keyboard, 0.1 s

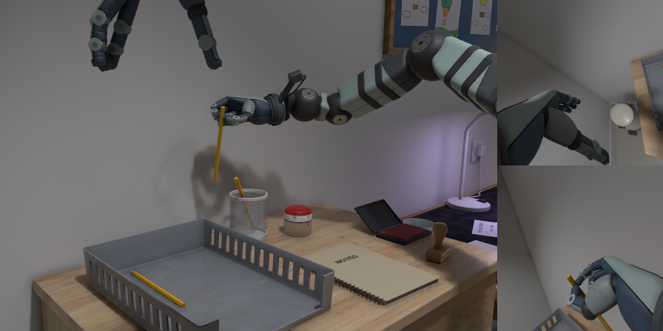R -56 104 940, -52 31 -79, -85 -23 47, 0, tips 15 29 91, 16 44 92, 5 38 54, -8 35 48. L -82 -5 473, 0 100 0, 100 0 -7, 81, tips 13 10 103, 18 -89 104, 3 -89 105, -11 -90 102. Camera 372, 0 20 98, 100 0 0

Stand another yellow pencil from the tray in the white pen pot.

R> d2 r2 w8 k4 e2
